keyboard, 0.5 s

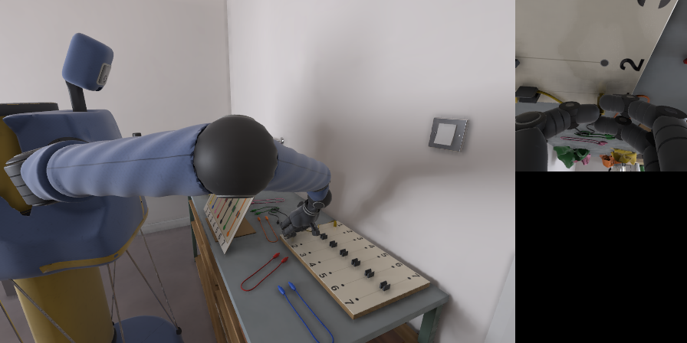R 138 522 868, -22 81 55, -92 0 -38, 0, tips 0 -14 158, 15 7 159, -15 2 158. Base. Camera 566, 0 29 96, 100 1 0

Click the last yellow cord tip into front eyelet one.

> f12 s2 thumb 0 1 0
